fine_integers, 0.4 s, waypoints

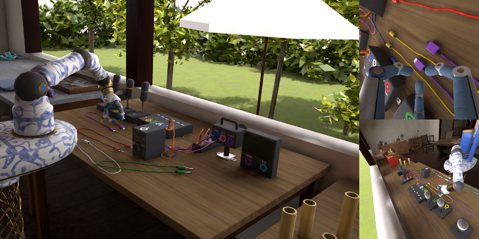R 570 191 800, -2 -65 -76, 2 76 -65, 29, tips 0 -22 132, 19 11 133, -19 12 133. Base. Camera -425 -1255 1376, 67 68 -31, 72 -69 5
56983,19116,79988,-405,-29365,10748,2878,0,-2237,13248,1949,1091,13277,-1923,1161,13303,0,0,0

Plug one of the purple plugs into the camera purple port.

57003,19180,79303,-443,-29428,10722,2866,0,-2228,13324,1962,1090,13270,-1857,1095,13255,0,-5,0
